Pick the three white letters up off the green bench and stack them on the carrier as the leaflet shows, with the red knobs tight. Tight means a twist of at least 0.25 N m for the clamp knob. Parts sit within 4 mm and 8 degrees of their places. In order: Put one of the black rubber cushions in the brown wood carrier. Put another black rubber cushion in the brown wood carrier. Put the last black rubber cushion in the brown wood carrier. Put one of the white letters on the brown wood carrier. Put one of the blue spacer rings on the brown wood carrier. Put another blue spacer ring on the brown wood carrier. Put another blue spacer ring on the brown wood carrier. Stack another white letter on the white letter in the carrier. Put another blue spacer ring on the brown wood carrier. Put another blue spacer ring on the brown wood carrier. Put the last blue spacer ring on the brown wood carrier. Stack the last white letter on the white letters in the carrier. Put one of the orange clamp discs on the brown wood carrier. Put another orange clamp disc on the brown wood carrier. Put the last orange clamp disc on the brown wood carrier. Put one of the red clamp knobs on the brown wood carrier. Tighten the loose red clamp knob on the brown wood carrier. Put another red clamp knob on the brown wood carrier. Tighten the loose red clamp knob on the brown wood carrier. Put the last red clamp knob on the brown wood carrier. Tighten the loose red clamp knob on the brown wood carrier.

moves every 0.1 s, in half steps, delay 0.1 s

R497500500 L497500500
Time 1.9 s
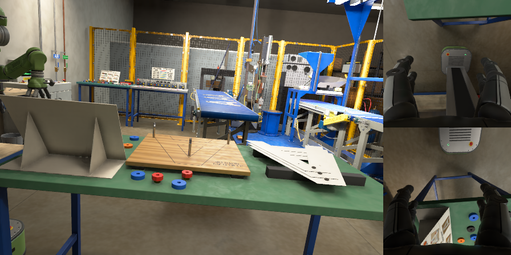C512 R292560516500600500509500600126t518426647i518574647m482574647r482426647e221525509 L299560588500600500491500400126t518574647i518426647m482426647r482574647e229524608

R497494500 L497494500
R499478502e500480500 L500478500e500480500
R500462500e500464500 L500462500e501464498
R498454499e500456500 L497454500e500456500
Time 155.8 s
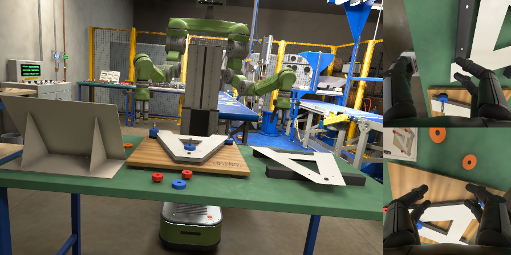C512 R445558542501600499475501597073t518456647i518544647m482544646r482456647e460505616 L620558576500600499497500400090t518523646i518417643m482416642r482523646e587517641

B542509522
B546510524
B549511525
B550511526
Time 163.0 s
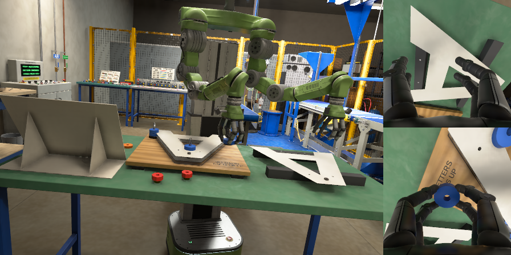C512 R546565509500600499452501588030t519477645i518522645m482522646r482477646e510522574 L666559539500600500521500402090t518523646i518417643m482416642r482523646e617517595

R580490579
R580490582
R580488582t499510497i501485495m501484494
R579488581
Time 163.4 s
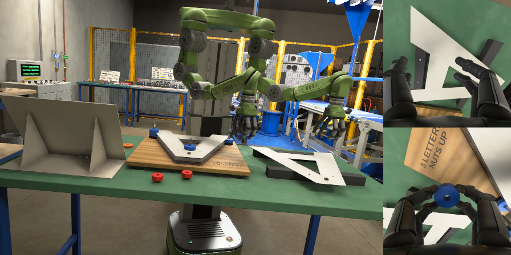C512 R564563526500600499452501588030t519477645i518522645m482522646r482477646e513522581 L666559539500600500521500402090t518523646i518417643m482416642r482523646e617517595

R579488581e526490513
R579488581
R579486581
R577488580
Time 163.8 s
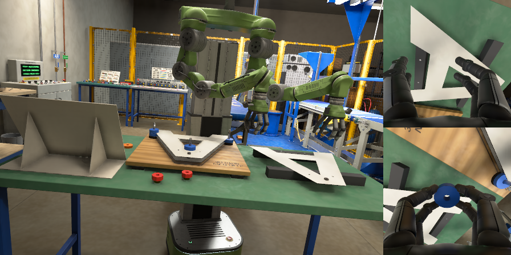C512 R581560544499600499452500588030t519477645i518522645m482522645r482477645e519521585 L666559539500600500521500402090t518523646i518417643m482416642r482523646e617517595

R572490573
R564492567
R547496550
R529500531
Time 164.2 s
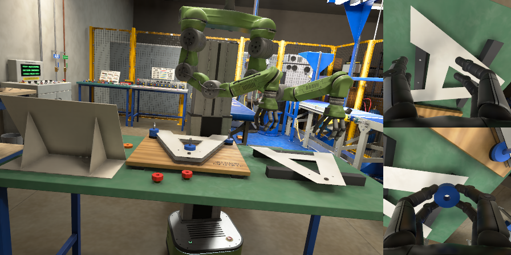C512 R596559559499600500452500588030t519477645i518522645m482522645r482477645e527520587 L666559539500600500521500402090t518523646i518417643m482416642r482523646e617517595

R510502513
hold
R496498502
hold
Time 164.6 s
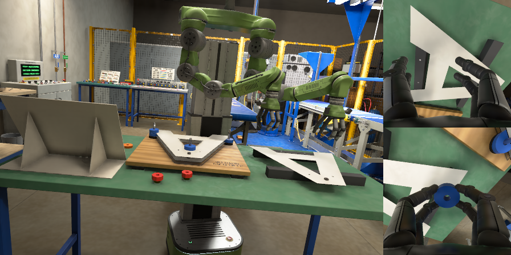C512 R598559561500600500452500588030t519477645i518522645m482522645r482477645e530520588 L666559539500600500521500402090t518523646i518417643m482416642r482523646e617517595

B499500499
B493496492
B480490479
B467484465
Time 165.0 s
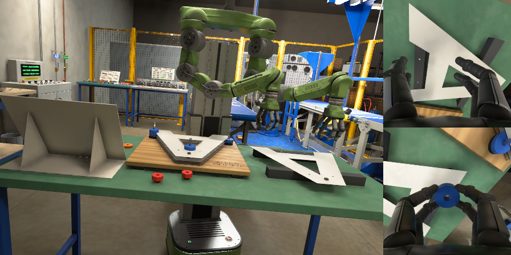C512 R597559561500600500453499589030t519477645i518522645m482522645r482477645e528520589 L664560538499600500519500402090t518523646i518417643m482416642r482523646e616517595

Ri501485495m501484494r501516494 B456479455
Ri501485495m501484494r501516494 B450476449
Ri501485495m501484494r501516494 B449475447
Ri501485495m501484494r501516495 B453477450
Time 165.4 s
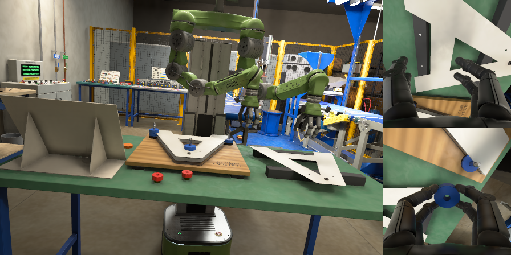C512 R572559573500600500466500594030t519477645i518522645m482522645r482477645e511520606 L635559540500600500505500400090t518523646i518417643m482416642r482523646e599517602

Ri501485495m501484494r501516495 B462482460
Ri501485495m501484494r501516495 B474488472
Ri501485495m501484494r501516494 B488494486
Ri501485495m501484494r501516494
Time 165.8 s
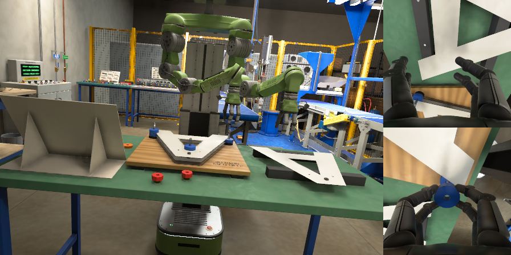C512 R555558583500600500477501597030t519477645i518522645m482522645r482477645e497520624 L615558544500600500494500400090t518523646i518417643m482416642r482523646e584517609

Ri501485495m501484494r501516494
Ri501485495m501484494r501516495
Ri501485495m501484494r501516495
Ri502485495m501484494r502516495
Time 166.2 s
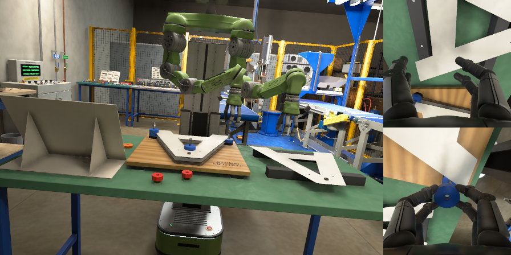C512 R557559580500600500477499597030t519477645i518522645m482522645r482477645e497520625 L616560541500600501494500400090t518523646i518417643m482416642r482523646e583517609

Ri502485495m502484494r502516495
Ri502485495m502484494r502516495
Ri502485495m502484494r502516494
Ri502485495m502484494r502516494
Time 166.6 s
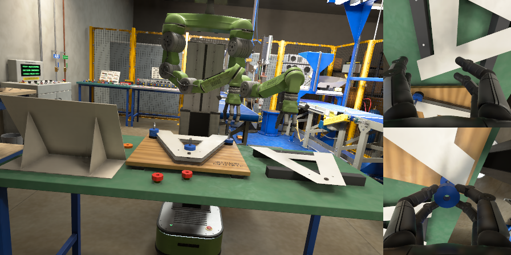C512 R556559582500600500477500597030t519477645i518522645m482522645r482477645e497520625 L615559543500600500494500400090t518523646i518417643m482416642r482523646e583517609

Ri502485495m502484494r502516494
R498506506i502485495m502484494r502516495
R498514509i502485495m502484494r502516495
R498520509i502485495m502484494r502516495
